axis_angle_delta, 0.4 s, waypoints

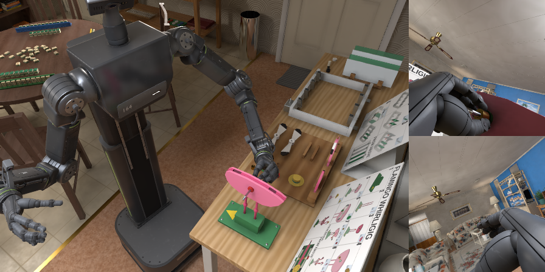R 345 -409 385, 67 70 -24, 73 -58 35, 81, tips 13 -10 103, 18 89 104, 3 90 105, -11 90 102, -24 88 86. L 539 106 219, 19 -98 -3, -83 -14 -54, 9, tips 13 -28 104, 20 -49 105, 5 -50 105, -8 -36 49, -18 -34 45. Base. Camera 868 -386 981, -54 47 -70, 69 73 -4

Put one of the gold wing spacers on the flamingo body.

right position: 0.0 0.0 0.0; rotation: -0.26 -0.97 -0.04 0.1
left position: 0.1 -0.3 0.0; gripper: 0.0; thumb: 0.1 -0.6 -0.2; index: -0.1 0.3 -0.1; middle: 0.0 0.3 -0.2; ring: 0.0 0.0 0.0; little: 0.0 0.0 0.0
